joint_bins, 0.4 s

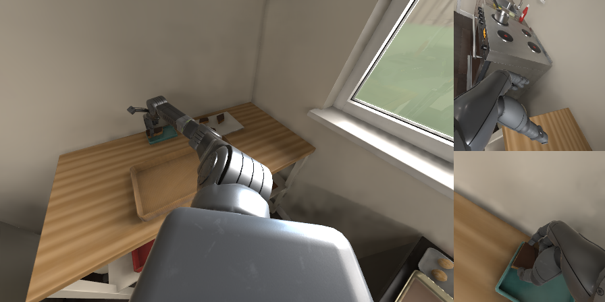R joints 35 54 1 52 45 -58 19, 514 -682 33, 18 18 -97, 70 -71 0, 31, tips 14 15 124, 15 78 125, 6 45 63, -10 43 56, -22 42 51. L joints 50 27 -40 140 20 -93 126, 441 32 301, 46 -81 -36, -84 -53 12, 96, tips 15 12 123, 21 -106 124, 4 -106 125, -13 -107 122, -28 -104 102. Torso joints 315. Base. Head -82 45. Camera 15 -83 558, 8 -70 -71, -99 -14 3

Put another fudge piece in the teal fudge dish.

128 128 128 127 128 129 128 46 127 117 130 127 138 130 128 128 128 128 128 128 128 128 128 128 128 128 128 128 128 128 255 128 128 128 128 128 128 128 128 128 128 128 128 128 128 128 128 128 128 128 128 128
